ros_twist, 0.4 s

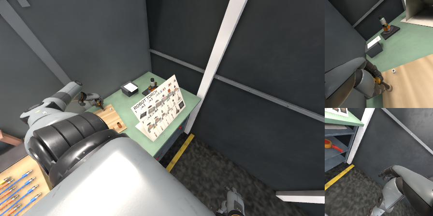R 287 -200 833, 0 1 -100, 100 0 0, 96, tips 17 -13 122, 29 106 123, 6 107 125, -18 107 121. L 213 788 885, 0 1 -100, -99 -14 0, 7, tips 17 -33 123, 25 -58 124, 6 -54 124, -13 -40 66. Base. Head 40 52. Camera 108 49 1545, 48 40 -78, 64 -77 0

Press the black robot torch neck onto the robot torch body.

right_twist: {linear: {x: 0.000, y: 0.000, z: 0.000}, angular: {x: 0.00, y: 0.00, z: 0.00}}
right_gripper: {position: 0.096}
right_thumb: {thumb_x: 0.000, thumb_y: 0.000, thumb_z: 0.000}
right_index: {index_x: 0.000, index_y: 0.000, index_z: 0.000}
right_middle: {middle_x: 0.000, middle_y: 0.000, middle_z: 0.000}
right_ring: {ring_x: 0.000, ring_y: 0.000, ring_z: 0.000}
left_twist: {linear: {x: 0.000, y: 0.000, z: 0.001}, angular: {x: 0.00, y: 0.00, z: 0.00}}
left_gripper: {position: 0.000}
left_thumb: {thumb_x: 0.004, thumb_y: -0.034, thumb_z: -0.016}
left_index: {index_x: -0.001, index_y: 0.022, index_z: -0.009}
left_middle: {middle_x: 0.000, middle_y: 0.014, middle_z: -0.006}
left_ring: {ring_x: 0.000, ring_y: 0.000, ring_z: -0.009}
cmd_vel: {linear: {x: 0.000, y: 0.000}, angular: {z: 0.000}}
head: {pan: 0.00, tilt: 0.00}
